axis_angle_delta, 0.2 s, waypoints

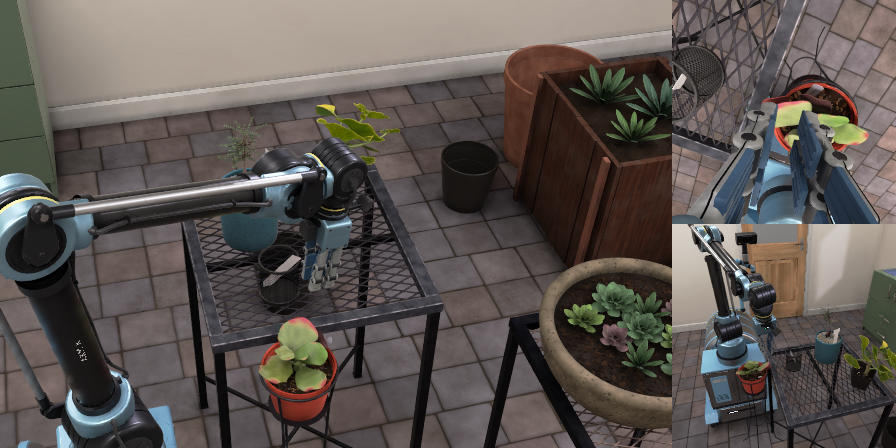R 662 163 936, -11 2 -99, 15 -99 -4, 20. Camera 323 -1049 2165, 22 72 -66, 96 -27 3

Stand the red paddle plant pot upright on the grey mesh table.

position: 0.6 -2.2 -0.1; rotation: 0.26 0.18 0.95 9.9
